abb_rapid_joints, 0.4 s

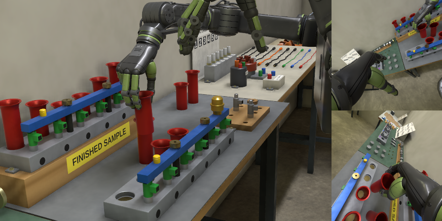R joints 97 11 -84 76 97 -60 -3, 512 111 213, -1 3 -100, 36 93 3, 35, tips 15 18 124, 24 69 125, 6 68 126, -10 43 56, -22 42 51. L joints 123 85 -58 118 104 -115 36, 282 383 395, 0 0 -100, -100 0 0, 96, tips 15 12 123, 21 -106 124, 4 -106 125, -13 -107 122, -28 -104 102. Torso joints 414. Base. Camera 197 1100 519, 24 -92 -30, -97 -24 -4
T_ROB_R: MoveAbsJ [96.7,10.5,-84.1,76.3,97.5,-59.8,-2.8], vmax, fine, tool0;
T_ROB_R: g_MoveTo 35.5;
T_ROB_R: Set_thumb [15.2,18.4,124.2];
T_ROB_R: Set_index [23.6,69.3,124.9];
T_ROB_R: Set_middle [6.1,68.4,125.5];
T_ROB_R: Set_ring [-9.9,42.9,56.1];
T_ROB_R: Set_little [-21.9,41.8,50.7];
T_ROB_L: MoveAbsJ [122.5,85.2,-57.6,118.0,103.6,-114.7,35.7], vmax, fine, tool0;
T_ROB_L: g_MoveTo 96.0;
T_ROB_L: Set_thumb [15.1,12.0,123.1];
T_ROB_L: Set_index [21.1,-105.7,124.2];
T_ROB_L: Set_middle [4.0,-106.2,125.3];
T_ROB_L: Set_ring [-12.5,-106.9,121.5];
T_ROB_L: Set_little [-28.1,-104.4,102.2];
Set_torso [414.5];
Set_base [0.0,0.0,0.0];

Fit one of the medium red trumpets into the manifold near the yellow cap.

T_ROB_R: MoveAbsJ [92.4,1.3,-88.4,71.7,92.9,-53.2,0.0], vmax, fine, tool0;
T_ROB_R: g_MoveTo 20.9;
T_ROB_R: Set_thumb [14.9,30.3,122.2];
T_ROB_R: Set_index [23.0,64.4,123.9];
T_ROB_R: Set_middle [5.8,60.7,122.9];
T_ROB_R: Set_ring [-10.0,43.2,56.0];
T_ROB_R: Set_little [-21.5,41.8,50.6];
T_ROB_L: MoveAbsJ [122.6,85.0,-57.6,118.2,103.7,-114.7,36.0], vmax, fine, tool0;
Set_base [0.0,0.1,0.0];
